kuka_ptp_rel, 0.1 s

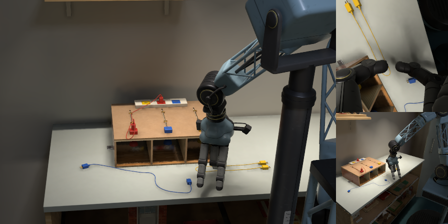R joints 26 16 55 128 142 -47 87, 534 130 73, 15 -19 -97, -84 50 -22, 13, tips 0 -20 158, 30 125 157, 0 17 160, -30 123 159. Torso joints 381. Base. Camera -853 616 985, 87 -19 -45, -21 -98 2

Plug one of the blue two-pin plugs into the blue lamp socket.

PTP_REL {A1 -0.01, A2 0.17, A3 0.61, A4 0.16, A5 0.51, A6 0.19, A7 -7.11}
GRIP(13.3)
SET_torso({t1 1.4})
